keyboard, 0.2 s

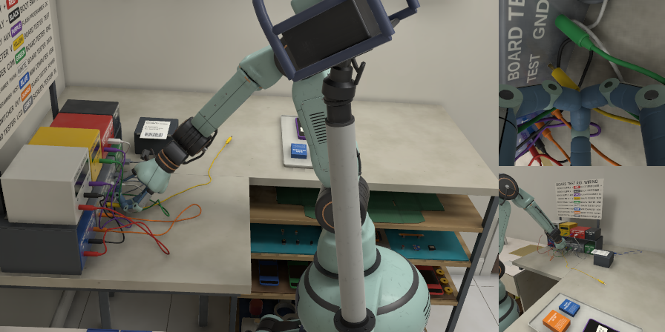R -268 805 1141, -67 72 -19, 74 65 -16, 0, tips 0 -8 132, 7 2 134, -7 2 134. Base. Camera 1683, 3 51 86, 100 -6 0

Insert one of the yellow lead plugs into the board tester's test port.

> a2 thumb 0 1 -1 index -2 -1 -2 middle 2 -1 -2
